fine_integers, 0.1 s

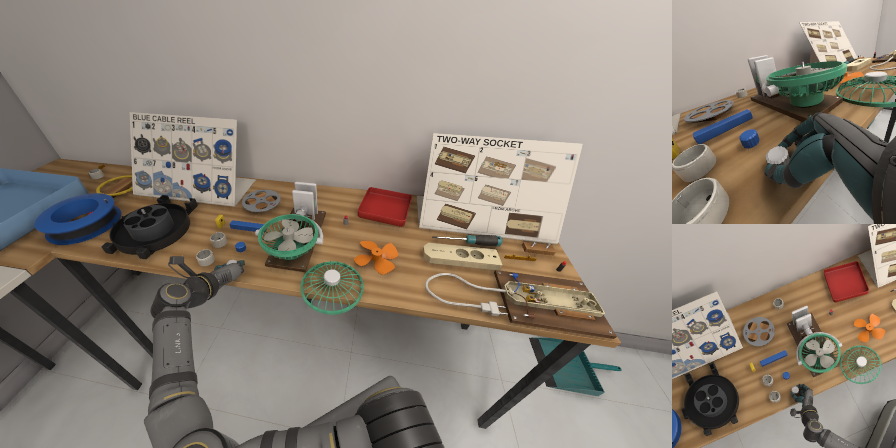R 608 141 13, 82 -12 -57, -15 -99 0, 13, tips 13 22 104, 14 57 105, 5 38 53. Base. Camera 15 120 600, 68 -35 -64, -46 -89 0
60835,14059,1302,27175,-2042,14290,1321,1347,2154,10402,1362,5690,10507,500,3780,5314,0,0,0

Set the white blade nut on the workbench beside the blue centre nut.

60881,14081,1205,27177,-2039,14280,0,1479,3159,10201,1462,4691,10308,499,3782,5305,-6,4,4
